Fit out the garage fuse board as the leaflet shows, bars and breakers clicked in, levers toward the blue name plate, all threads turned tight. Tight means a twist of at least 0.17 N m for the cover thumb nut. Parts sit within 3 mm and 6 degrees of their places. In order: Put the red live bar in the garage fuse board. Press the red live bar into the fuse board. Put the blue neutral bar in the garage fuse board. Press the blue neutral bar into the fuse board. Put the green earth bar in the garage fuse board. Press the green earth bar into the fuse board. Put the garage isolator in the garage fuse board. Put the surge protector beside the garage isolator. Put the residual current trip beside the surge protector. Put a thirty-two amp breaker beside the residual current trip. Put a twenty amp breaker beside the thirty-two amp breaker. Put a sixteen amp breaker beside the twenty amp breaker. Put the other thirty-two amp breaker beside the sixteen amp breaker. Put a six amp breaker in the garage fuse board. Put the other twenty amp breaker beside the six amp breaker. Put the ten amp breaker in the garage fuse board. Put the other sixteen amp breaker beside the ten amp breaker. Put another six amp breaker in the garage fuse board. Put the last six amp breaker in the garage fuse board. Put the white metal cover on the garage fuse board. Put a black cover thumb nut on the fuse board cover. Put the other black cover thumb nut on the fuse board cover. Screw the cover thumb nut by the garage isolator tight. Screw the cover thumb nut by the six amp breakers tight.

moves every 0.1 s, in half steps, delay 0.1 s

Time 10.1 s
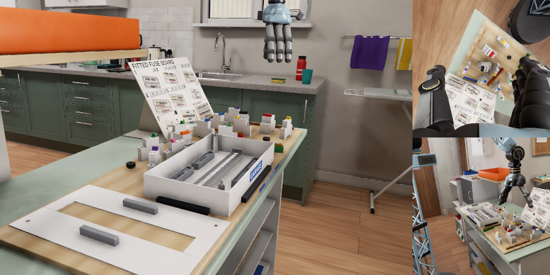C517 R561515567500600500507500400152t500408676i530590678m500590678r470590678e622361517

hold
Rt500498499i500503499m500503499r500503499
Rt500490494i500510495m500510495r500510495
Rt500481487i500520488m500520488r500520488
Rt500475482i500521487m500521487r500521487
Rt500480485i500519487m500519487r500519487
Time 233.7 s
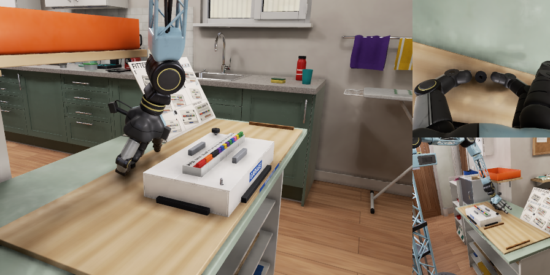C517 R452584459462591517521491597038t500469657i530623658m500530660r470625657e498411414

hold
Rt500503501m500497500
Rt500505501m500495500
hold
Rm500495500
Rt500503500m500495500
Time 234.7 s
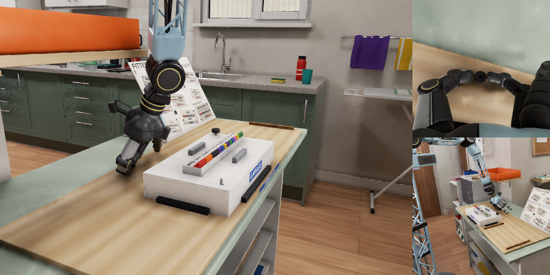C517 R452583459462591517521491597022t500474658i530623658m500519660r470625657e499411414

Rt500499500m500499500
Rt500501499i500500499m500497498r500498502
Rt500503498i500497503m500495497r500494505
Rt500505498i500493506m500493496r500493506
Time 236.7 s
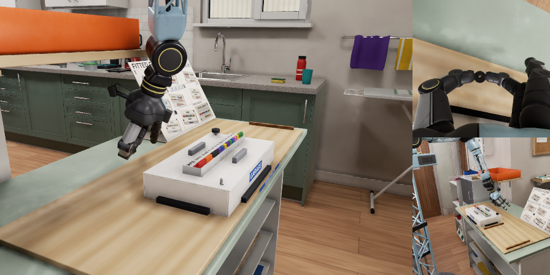C517 R454570457464592516512488598019t500476658i530601674m500518660r470608670e499395412

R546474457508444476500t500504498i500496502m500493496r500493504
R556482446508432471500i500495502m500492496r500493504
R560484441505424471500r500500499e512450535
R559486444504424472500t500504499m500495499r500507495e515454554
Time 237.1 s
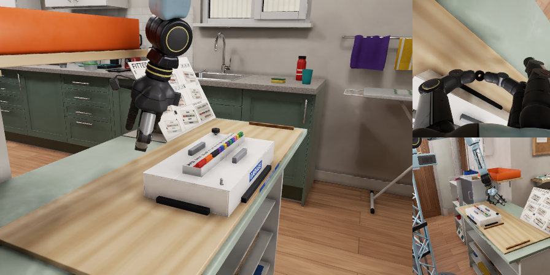C517 R464564448475596509470483594010t500478656i530596676m500512657r470599676e500385413

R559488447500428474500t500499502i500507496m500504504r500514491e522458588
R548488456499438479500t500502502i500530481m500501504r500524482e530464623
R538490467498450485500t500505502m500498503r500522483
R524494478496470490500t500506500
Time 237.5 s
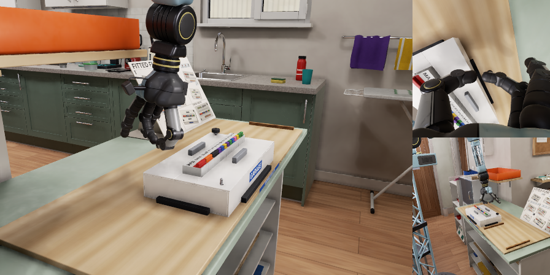C517 R475562438487599502429490570009t500480658i530614666m500512660r470613667e504379428

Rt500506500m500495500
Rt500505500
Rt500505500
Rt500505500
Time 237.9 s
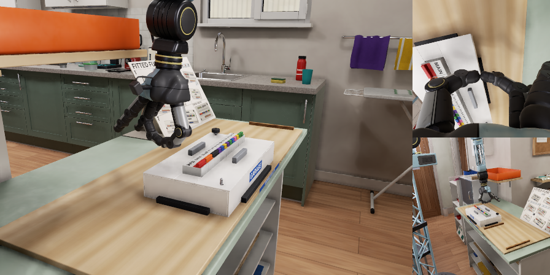C517 R477561436490600499423493563000t500486658i530624657m500507661r470619662e507378437

R500500500500498500500t500500499m500504499r500503497
R498498501501494502500t500495499m500507499
R498498504503488501500t500491500m500509499r500503497
R498498508504478502500t500489500m500511500r500507494
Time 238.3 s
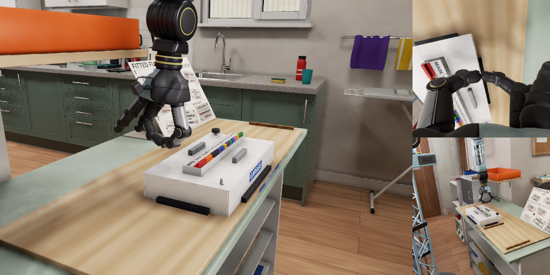C517 R477561436490599500421492561004t500486658i530624657m500512660r470618663e506378435

R500500514506468501500t500488501m500511500
R498498515507456503500t500488501m500512500r500507493
R497498521509448504500t500491500m500509500r500503497
R494498525512436504500r500502498
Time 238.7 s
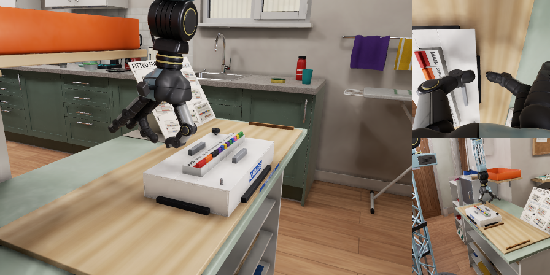C517 R476561439488599500409489540030t500472659i530625657m500526660r470623659e503379422

R495498529515428502500r500503498
R492496533518422503500r500504496
R493496535518422503500r500502498
R494496532518424503500e491538406
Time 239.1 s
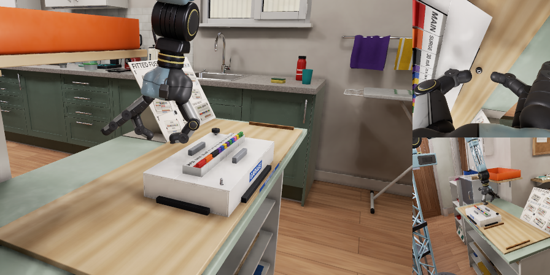C517 R475560446485599504402485489038t500468658i530625657m500529660r470624657e500384404

R494496532518428503500e494544414
R496498531518432503500
R495502529517438501500
R496516524515446502500
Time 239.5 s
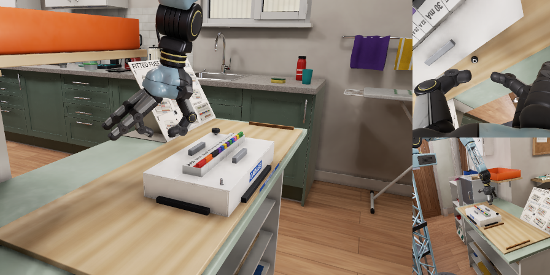C517 R474559452481598506420488441038t500468658i530625657m500530660r470625657e499392390

R497532518513456501500
R499552513510468501500
R496564509507480500500e498580478
R500566504506488501500
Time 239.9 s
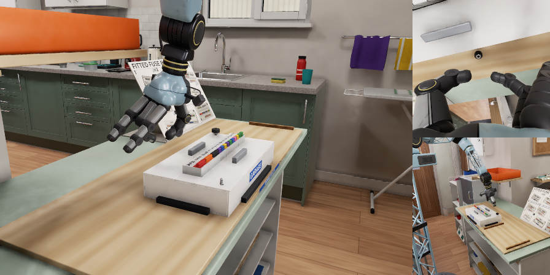C517 R473567455479597508440493420038t500468658i530625657m500530660r470625657e499406385

R500556500
R502538499
R501524502
R501510502
